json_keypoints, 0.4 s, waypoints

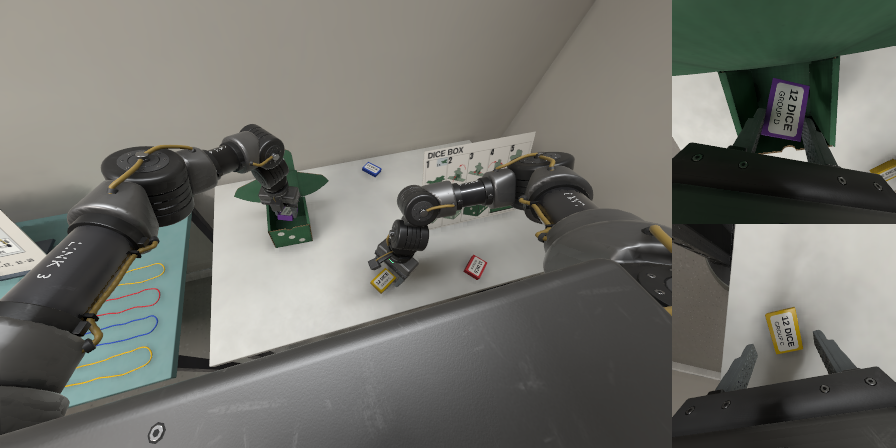R 335 -243 75, -5 9 -99, 89 46 0, 76. L 605 22 130, 6 -3 -100, -38 -92 1, 49. Base. Camera 118 -19 766, 53 -14 -84, -26 -97 0
{"right": {"points": [341.0, -254.1, 194.3, 292.1, -265.1, 75.1, 377.6, -220.8, 74.8]}, "left": {"points": [597.8, 26.4, 249.9, 591.9, -9.4, 130.4, 618.5, 54.4, 129.9]}, "base": [0.0, 0.0, 0.000]}

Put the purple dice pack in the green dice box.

{"right": {"points": [340.7, -253.5, 194.5, 291.8, -264.5, 75.4, 377.4, -220.4, 75.1]}, "left": {"points": [596.7, 27.3, 176.9, 593.4, -4.1, 57.4, 616.2, 50.6, 57.1]}}
